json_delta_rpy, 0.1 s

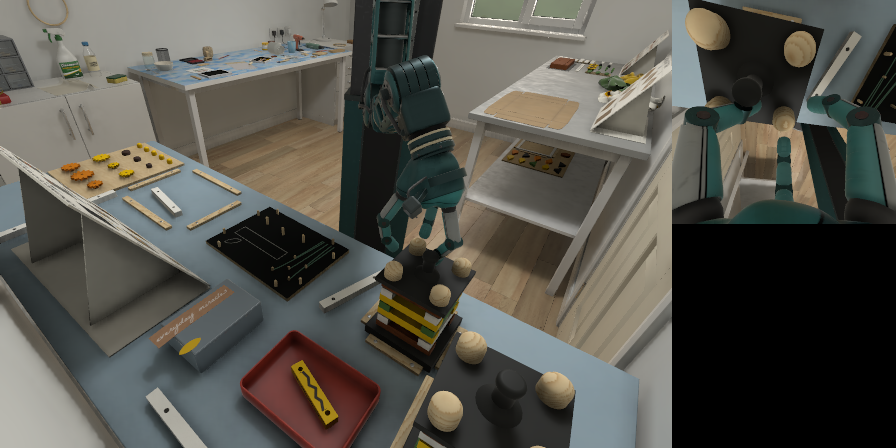R 436 117 148, 0 0 -100, -71 -70 0, 61, tips 0 -38 152, 34 19 152, -34 19 152. Base. Camera 899 75 501, -80 -16 -58, -23 97 3

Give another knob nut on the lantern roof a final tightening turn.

{"arm": {"position": {"x": 0.1, "y": 0.1, "z": 2.0}}}
